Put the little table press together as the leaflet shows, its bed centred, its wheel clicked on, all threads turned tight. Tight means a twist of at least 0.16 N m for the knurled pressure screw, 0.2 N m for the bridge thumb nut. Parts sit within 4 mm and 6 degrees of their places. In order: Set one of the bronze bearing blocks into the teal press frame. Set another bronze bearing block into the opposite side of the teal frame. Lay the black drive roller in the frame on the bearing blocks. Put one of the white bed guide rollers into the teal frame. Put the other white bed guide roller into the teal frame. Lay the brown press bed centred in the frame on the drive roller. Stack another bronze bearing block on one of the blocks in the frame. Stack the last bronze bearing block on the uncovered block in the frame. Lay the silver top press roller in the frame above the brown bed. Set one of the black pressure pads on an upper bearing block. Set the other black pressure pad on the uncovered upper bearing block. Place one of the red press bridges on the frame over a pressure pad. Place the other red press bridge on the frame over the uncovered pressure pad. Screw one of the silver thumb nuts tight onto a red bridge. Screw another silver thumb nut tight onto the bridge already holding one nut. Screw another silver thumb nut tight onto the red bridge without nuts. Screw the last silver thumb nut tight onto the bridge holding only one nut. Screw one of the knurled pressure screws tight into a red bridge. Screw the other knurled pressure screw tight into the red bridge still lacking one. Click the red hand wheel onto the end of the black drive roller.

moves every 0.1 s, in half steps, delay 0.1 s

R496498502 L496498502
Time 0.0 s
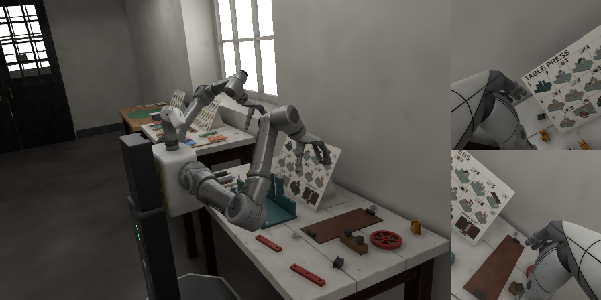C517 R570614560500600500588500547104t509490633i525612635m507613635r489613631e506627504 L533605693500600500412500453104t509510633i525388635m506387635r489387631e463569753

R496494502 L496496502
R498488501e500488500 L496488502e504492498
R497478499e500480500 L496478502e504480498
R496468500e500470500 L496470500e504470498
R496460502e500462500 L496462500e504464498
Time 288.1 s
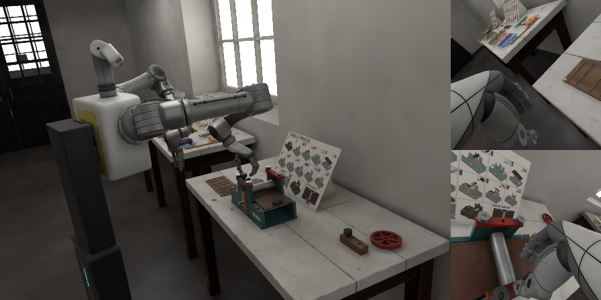C517 R512640626499600499593500463034t514525634i524576635m506576635r488577631e525549569 L428650688500600500513500401038t514476634i525422636m506422636r489422631e408532707

R463498495t500501500
R467498453t500499500
R487500444
R504500456r500492499
R506500475m499494499r500498500
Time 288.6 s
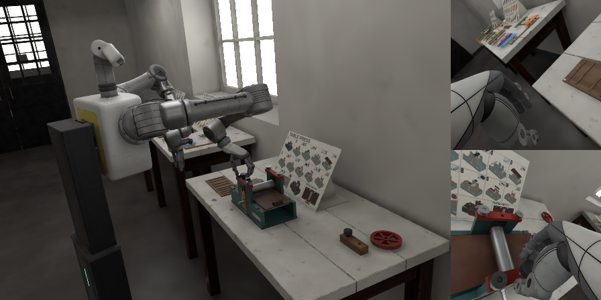C517 R508640619500600500593500464035t514526634i524576635m506577636r488577631e527549567 L428650688500600500513500401038t514476634i525422636m506422636r489422631e408532707

R503498492m500498499
Rr500501500
Rm500501500
R496498495
R479498479
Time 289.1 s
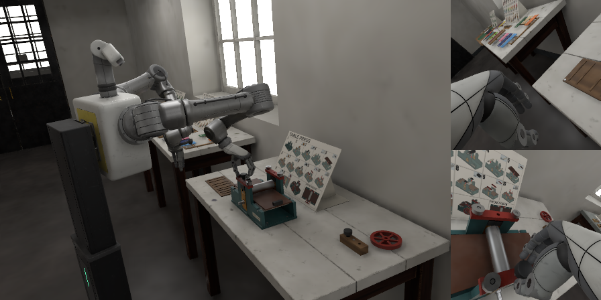C517 R508640618500600500593500464034t514526634i524576635m506576635r489577631e527549566 L428650688500600500513500401038t514476634i525422636m506422636r489422631e408532707

R468498464
R492498464i500499500
R525500473
R536500506
R528500538
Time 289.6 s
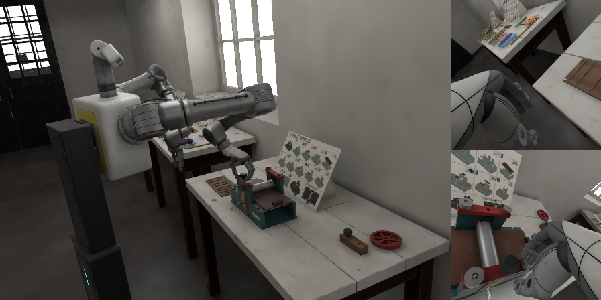C517 R510640614499600500593500464036t514523634i525576635m506576635r489577631e528548562 L428650688500600500513500401038t514476634i525422636m506422636r489422631e408532707

R504498538
R486498522
R485498507t501506500
R491498500
Rt500501500
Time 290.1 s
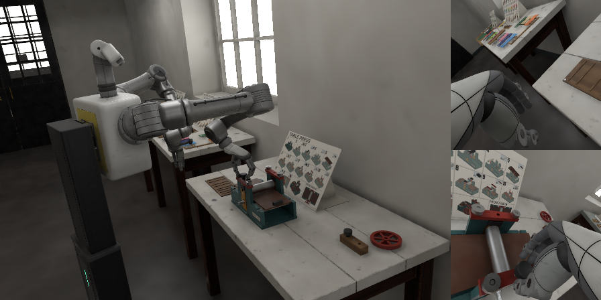C517 R509640618500600500593500464034t514526634i525576635m506576635r489577631e527549566 L428650688500600500513500401038t514476634i525422636m506422636r489422631e408532707

R498498496
Rt500499500
hold
Rt501503500i500496500m500497500r500496500
R499498498500502500500t501505500i500495500m500495500r500495500
R499498498500508500500i500495500r500495500
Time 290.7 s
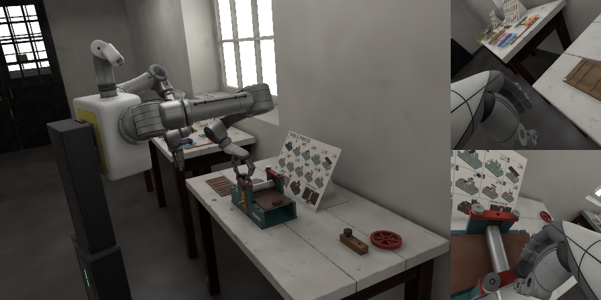C517 R509640618500600500593500463029t515528634i525573635m506574635r489574631e527549566 L428650688500600500513500401038t514476634i525422636m506422636r489422631e408532707

R499498498500514500500t500499500i500495500m500495500r500495500
R499498498500524500500t500499500i500496500m500495500r500496500
R498500496500536500500t502517496i499492498m500496499r500496500e495512513
R498500496500554500500t504533488i498484494m500492496r500497500e488500527
R497500499500576500500t506544480i497477490m500489494e486494535
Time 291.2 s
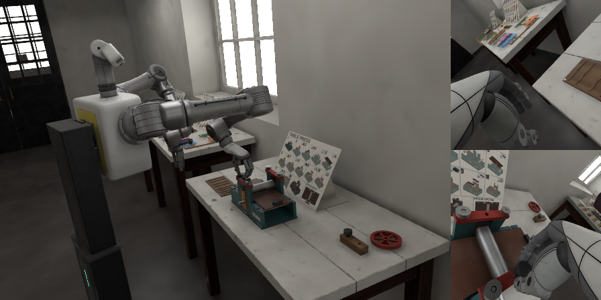C517 R509640618500600500578500437023t515530634i525569635m506571635r489567631e525550569 L428650688500600500513500401038t514476634i525422636m506422636r489422631e408532707

R499500498500594500500t505541482i497478491e488502527
R500498496500604500500t504539482i497476490m500486494r500498500e493508514
R500498496500608500500t504538483m500486495
R500500496501612502500t504536485i498477491m500487495
R497498495501612502500t503533487i497479492m499487496
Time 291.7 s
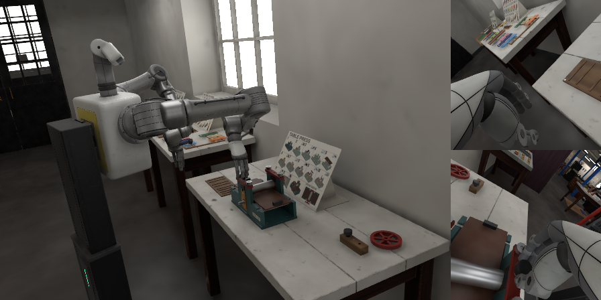C517 R509640618500600500491500400022t516532634i526569635m507571635r489565631e525555571 L428650688500600500513500401038t514476634i525422636m506422636r489422631e409532707

R497500495500612500500t503530488i497481493m499488496e516534458
R498500496502610499500t502528490i497483494m499490496
R497500497503610501500t502526491i498484494
R497500497503612501500t502524492i497484495m500491497e520540409
R497500497501612502500t501523492i497485495
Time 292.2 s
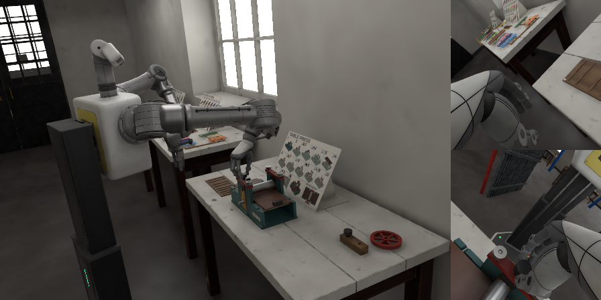C517 R509640618500600500408500460022t515531634i526569635m506571635r489565631e530563552 L428650688500600500513500401038t514476634i525422636m506422636r489422631e408532707

R497500497502612499500t501524492m500492497
R497500499502612499500t502525492
R497498499503604501500t502527491i497483494m500491497
R497498499503590501500t502528490
R496498502503564501500t502528490
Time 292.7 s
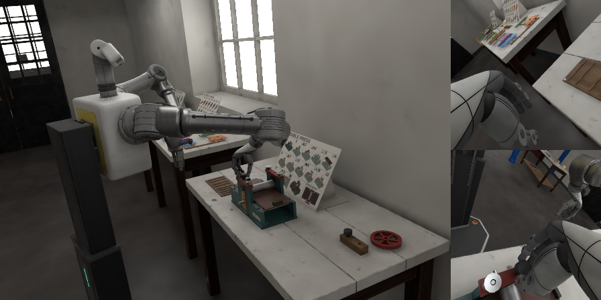C517 R509640617500600499420500560022t515531634i525569635m506571635r489565631e532564526 L428650688500600500513500401038t514476634i525422636m506422636r489422631e408532707

R496498502502530499500t502527490
Rt501523492i498485495m500492497
Rt501525492m500491497
Rt501526491i497484495
R498498501502514499500t501526491
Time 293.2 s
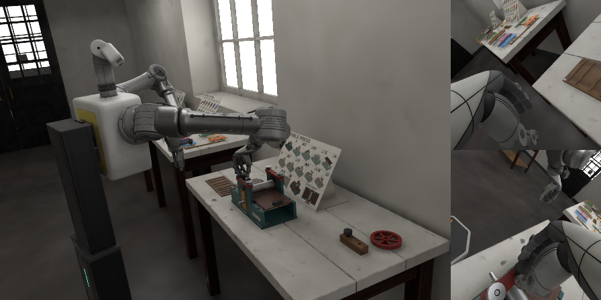C517 R508640617500600500425500566023t515531634i526569635m506571635r489565631e532563523 L428650688500600500513500401038t514476634i525422636m506422636r489422631e408532707

R498498501500542500500t501525492
R498498501500544500500t501525492
R498498501502522499500t501524492
Rt501524492i498485495m500492497
Rt501523492
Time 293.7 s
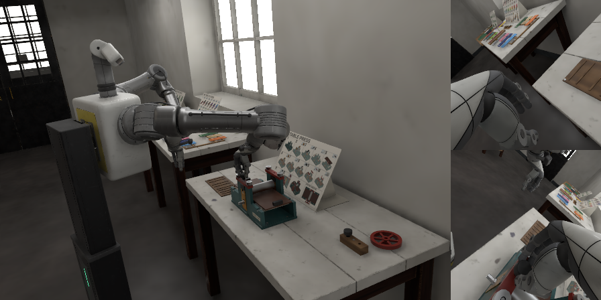C517 R508640617499600500444499583023t515531634i525569636m506571635r489565631e532559519 L428650688500600500513500401038t514476634i525422636m506422636r489422631e408532707

Rt501523492
R498498501499506498500t501523492
R498498501499516498500t501524492
R498498501499530498500t501525492
R498498501499546498500t501525492e505446511
R498500501502548499500t501525492
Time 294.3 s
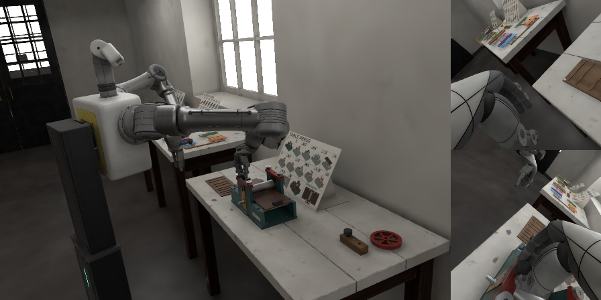C517 R508640617499600499459500591023t515531634i526569636m506571635r489565631e532552520 L428650688500600500513500401038t514476634i525422636m506422636r489422631e408532707

R497500503502536499500t501525492e502432537
R495500504500526500500t501525492e497402574
R487502506499522503500t501525491e485374615
R493500503498522501500t501526491i498488496e466366637
R502496499498524496500t501527491i498491497e461398620
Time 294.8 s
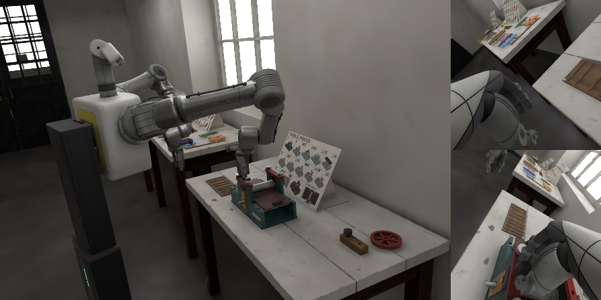C517 R507640618497600501490499600022t515530634i525565635m506570635r489565631e529524541 L429650688500600501513500401038t514476634i525422636m506422636r489422631e408532707

R501494502500524496500t501528490i498490496e477454559
R503494503500526496500t501528490e501504497
R506496499499536498500t501528490e509518481
R506498499499544498500t501528491i499492497e506514495
R508498498498534496500t501526491m500490496
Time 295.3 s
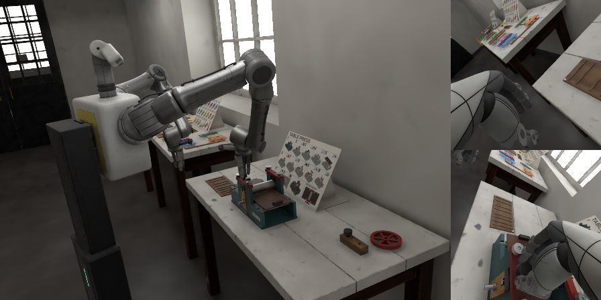C517 R507640618498600500516500599021t515531634i525565634m507572636r489565631e527520546 L428650688500600500513500401038t514476634i525422636m506422636r489422631e408532707

R506500499498516496500t500526491i498490496m500489496
Rt500524492
Rt500525492i498491497
Rt500525491
R506498499502522499500t500525491e503510501
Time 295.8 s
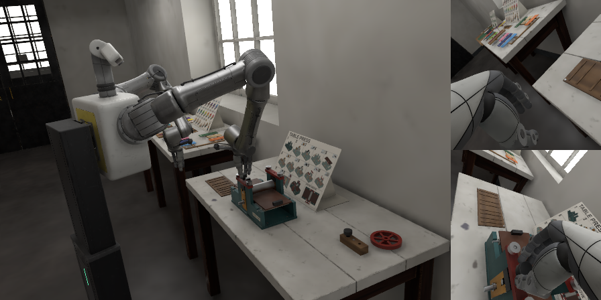C517 R507640618499600500527500596021t515531634i526565634m507572636r489565631e527520547 L428650688500600500513500401038t514476634i525422636m506422636r489422631e408532707

R507498501502550499500t500524492e505520506
R506500499499544498500t500525492e504518509
R505500497499520498500t500525491m499490496
R505500497499506498500t500525491i498492497
Rt501525491
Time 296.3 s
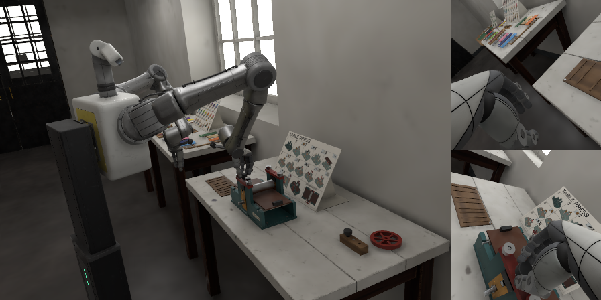C517 R507640618499600500550500586021t515531634i526565634m507572635r489565631e528523548 L428650688500600500513500401038t514476634i525422636m506422636r489422631e408532707

R507500497499502498500t501526491i497492497m499489496
R507500497499522498500t501527491i497491497e503514503
R507500497499550498500t501527491e509536505
R509500496499546498500t501526491e509536505
R506500495t501525491i498492497
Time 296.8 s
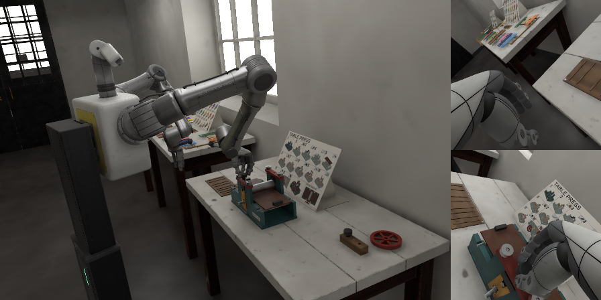C517 R507639619499600500568500573021t515532634i525565634m507572636r489565631e529528549 L428650688500600500513500401038t514476634i525422636m506422636r489422631e408532707

Rt501525492
Rt501524492i498493498
Rt500522493m499490496
R506500495500504500500t500510497i499497499m500495498
R506500495500508500500t500499500i500500499m500499500e504512494
R506502493499510498500i500501500m500501500r500501500e506520493
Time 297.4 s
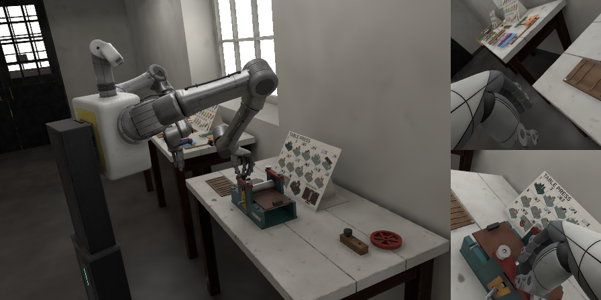C517 R508639619499600500572500569022t515530634i525566635m507572635r489565631e529529548 L428650688500600500513500401038t514476634i525422636m506422636r489422631e408532707

R504502494499510498500e504520498
R500500496500508500500t500501500i499500500m500502500r500502500
R498498496500506500500t500500499i500500499m500503500r500503500e504516494
R497484497t499496499i500505499m500506500r500507500e506512480
R497464497t499493499i500511500m500508500r500513500e505498469
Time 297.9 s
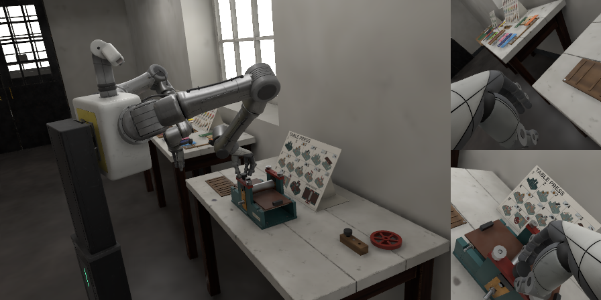C517 R509639618500600500578500563029t515527634i526570635m507575636r489567631e531533546 L428650688500600500513500401038t514476634i525422636m506422636r489422631e408532707

R506460484501474497500t498490500i499515501m499510500r500514500e507498429
R520470467506444495500t498490500i499513501m499510500r500515500e505494383
R528486456511424495500t498490501i500511501m500511500r500513500
R532500450511416495500t499493500i500507500m500507500r500509500
R533512447510416498500m500503500
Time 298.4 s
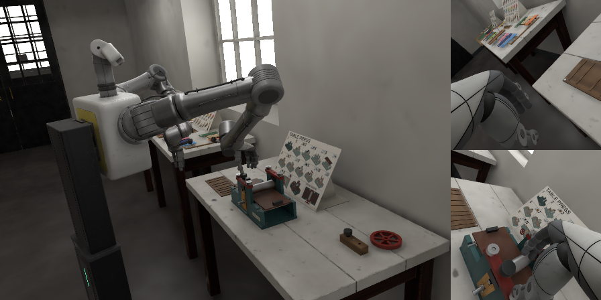C517 R513632612502600506544494589060t512513634i525588636m507590636r489589631e530532517 L428650688500600500513500401038t514476634i525422636m506422636r489422631e408532707

R533514447511416499500
R533516447509414500500
R534520445507414501500
R536520444506416504500
R535518446506416504500
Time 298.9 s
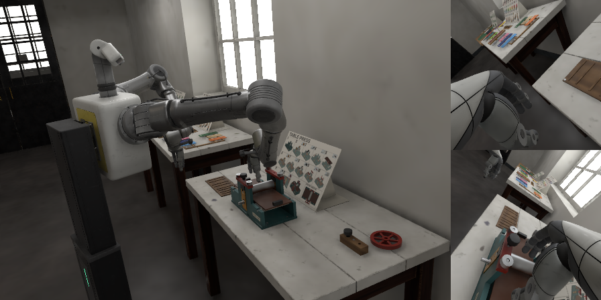C517 R523636598496599514467486593064t512511634i525591635m506591636r489591631e527543498 L428650688500600500513500401038t514476634i525422636m506422636r489422631e408532707

R535518451504416505500
R534518454503416505500
R533520452500414504500
R533520452499414503500
R531518453499414503500
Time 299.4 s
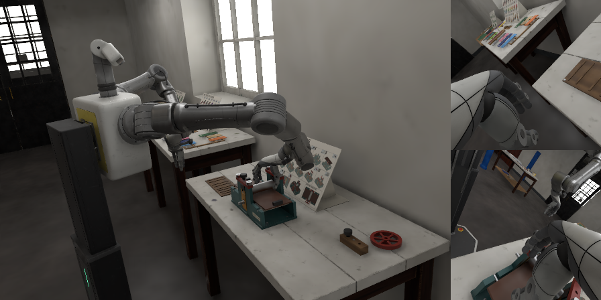C517 R532642584482598510412480542064t512511634i525591635m506591636r489591631e531552512 L428650688500600500513500401038t514476634i525422636m506422636r489422631e408532707

R529516453496414502500
R529516453496414500500
R529516453497416499500
R528516452497414499500
R528514452497414497500
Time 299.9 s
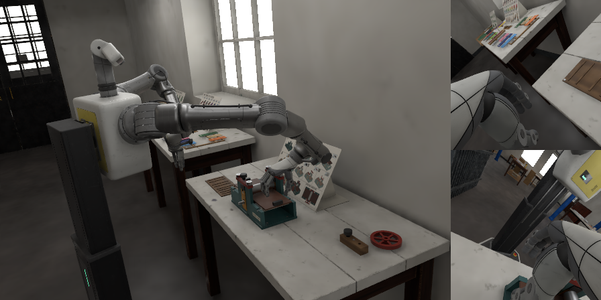C517 R541647571480598495408479467064t512511634i525591635m506591636r489591631e533556530 L428650688500600500513500401038t514476634i525422636m506422636r489422631e408532707

R529514453497414497500
R528514452498414496500e499478536
R528514452500414496500e502470523
R527512450500416496500e500470513
R526512451501416497500
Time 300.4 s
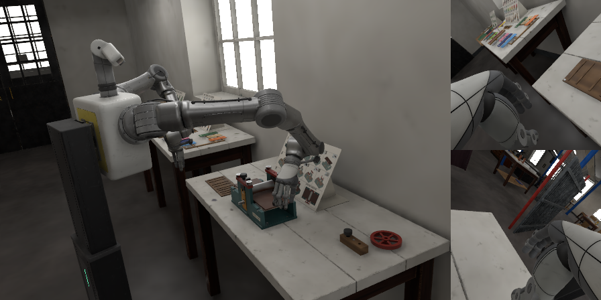C517 R550652558492598485459482410064t512511634i525591635m506591636r489591631e533549535 L428650688500600500513500401038t514476634i525422636m506422636r489422631e408532707

R526510451504414498500
R527512450504414498500e499476459
R527512450504416498500e497480446
R527512450505416502500e495482436
R527512450505416502500e490486416
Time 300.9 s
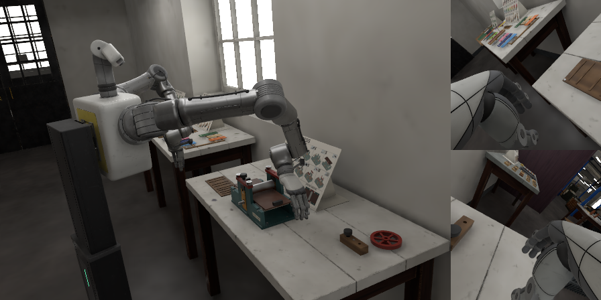C517 R559656545504599488536488407064t512511634i525591635m506591636r489591631e532541522 L428650688500600500513500401038t514476634i525422636m506422636r489422631e408532707

R527512450506416504500e485490410
R528514452507416506500e479486406
R526516452507416506500e472494401
R525518455505418506500e470498411
R521520464503432507500e475502437
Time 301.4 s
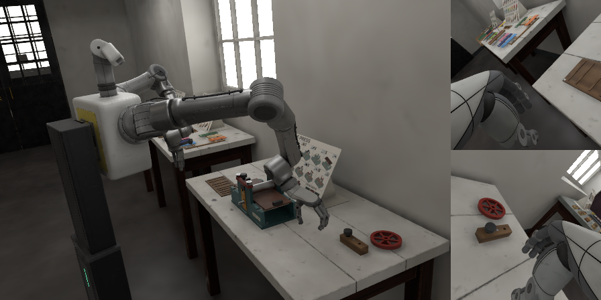C517 R567661532503600498591497459064t512511634i525591635m506591636r489591631e526538496 L428650688500600500513500401038t514476634i525422636m506422636r489422631e408532707

R514522474503452505500e484512461
R508516485501474502500e492514477
R502506495502490499500
hold
hold
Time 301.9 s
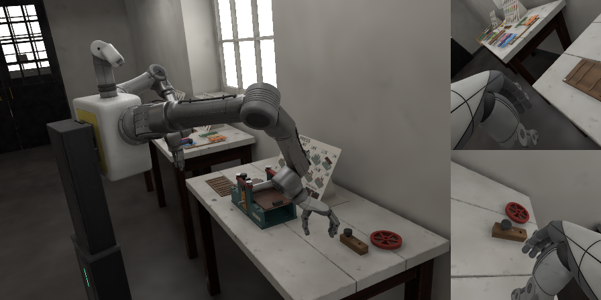C517 R570665528499600501599501489064t512511634i525591635m506591636r489591631e523540490 L428650688500600500513500401038t514476634i525422636m506422636r489422631e408532707

hold
hold
B501500500
B508498500
B519495500
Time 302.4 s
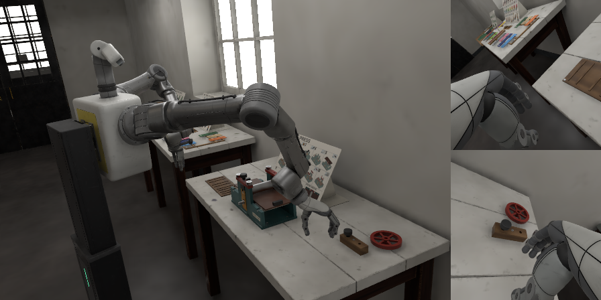C517 R570665528500600501599500489064t512511634i525591635m506591636r489591631e524540490 L429649688500600501513500401038t514476634i525422636m506422636r489422631e409532707

B531491501
R506504504498500501500 B539489501
B543488500
B542489500
B539490500
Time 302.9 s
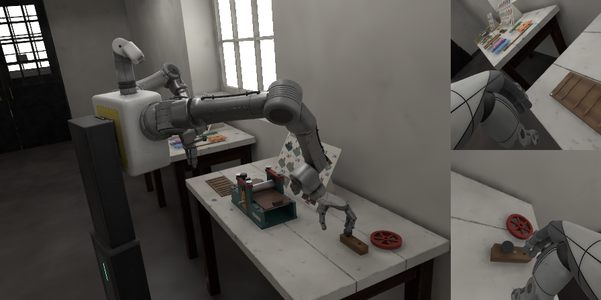C517 R591666537499600500599501489064t512511634i525591635m506591636r489591631e544540499 L450650697500600500514500401038t514476634i525422636m506422636r489422631e429532716

B532491500
B522494500
B510497501
hold
hold
